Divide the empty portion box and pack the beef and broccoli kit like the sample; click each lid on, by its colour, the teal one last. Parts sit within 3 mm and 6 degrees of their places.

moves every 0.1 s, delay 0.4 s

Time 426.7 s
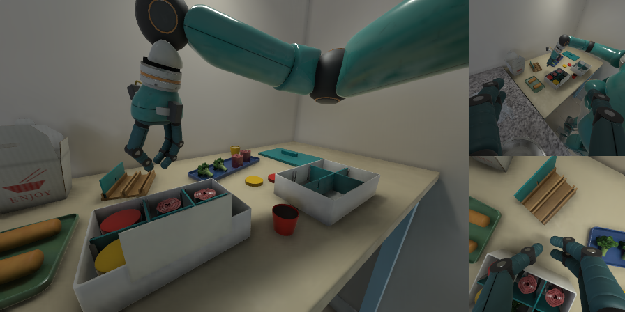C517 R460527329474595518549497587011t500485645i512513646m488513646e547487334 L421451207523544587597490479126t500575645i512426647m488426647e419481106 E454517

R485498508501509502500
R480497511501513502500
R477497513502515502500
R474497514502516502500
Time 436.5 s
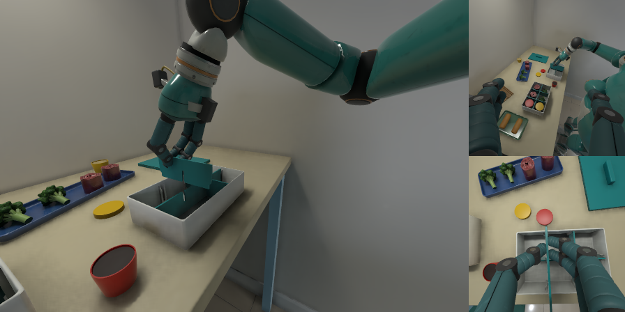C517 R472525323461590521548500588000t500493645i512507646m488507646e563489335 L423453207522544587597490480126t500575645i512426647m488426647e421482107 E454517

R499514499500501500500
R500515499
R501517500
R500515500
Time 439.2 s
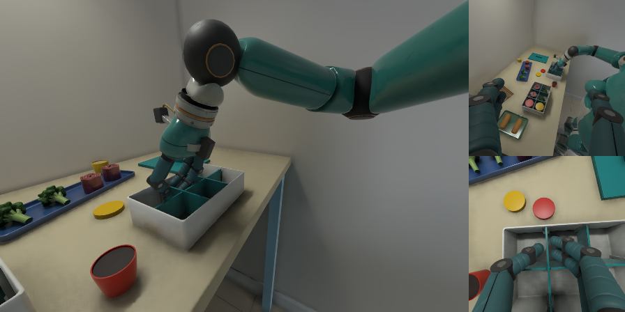C517 R471537322462590523550499587009t500486645i512513646m488513646e562494334 L423453207522544587597490480126t500575645i512426647m488426647e421482107 E454517

R451491511504494500500i500511500m500511500e458494498
R452492511504494500500
R452491510504494501500
R453493511504494501500
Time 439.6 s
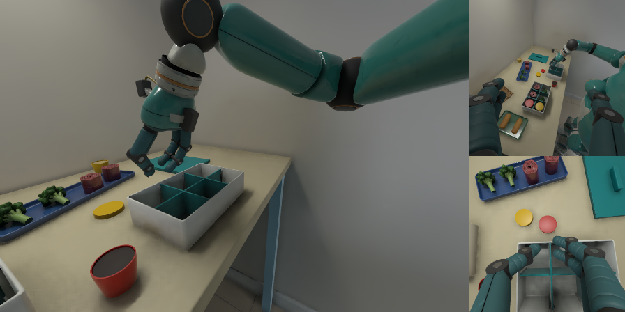C517 R461527325461589523546497589032t500474645i512524647m488524647e549491335 L423453207522544587597490480126t500575645i512426647m488426647e421482107 E454517

R453495511504495501500
R456501511503495501500
R461510510503496500500
R471516508502497500500
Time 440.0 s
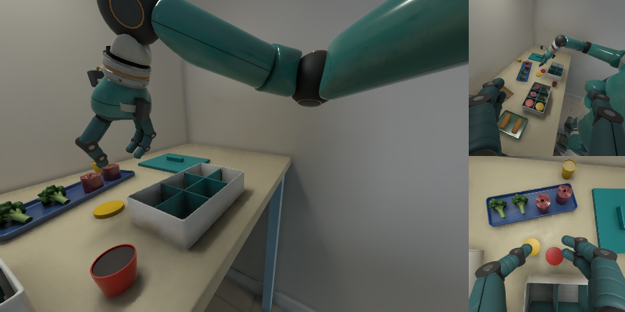C517 R440523330459588524538492592046t500468645i512531647m488531647e532489332 L423453207522544587597490480126t500575645i512426647m488426647e421482107 E454517

R483516506
R493513504
R498507501
hold
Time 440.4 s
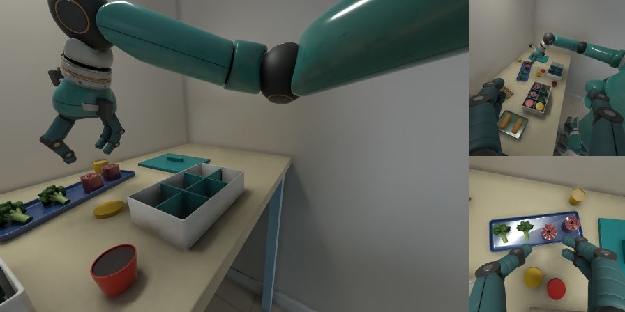C517 R422525334458587525531488594046t500468645i512531647m488531647e518489326 L423453207522544587597490480126t500575645i512426647m488426647e421482107 E454517

hold
R500500500
R500503503
R500508506
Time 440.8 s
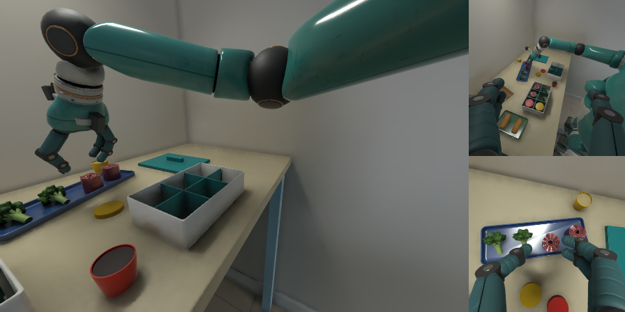C517 R419529336457587525531488594046t500468645i512531647m488531647e517490325 L423453207522544587597490480126t500575645i512426647m488426647e421482107 E454517

R499513508e501503500
R496516509e499503498
R494516508
R494514505
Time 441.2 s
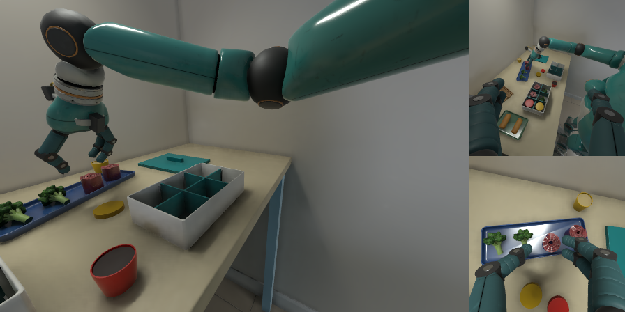C517 R419530336457587525531488594046t500468645i512531647m488531647e517491325 L423453207522544587597490480126t500575645i512426647m488426647e421482107 E454517

R496510503
R498504501501500501500
hold
R500500500500500500500
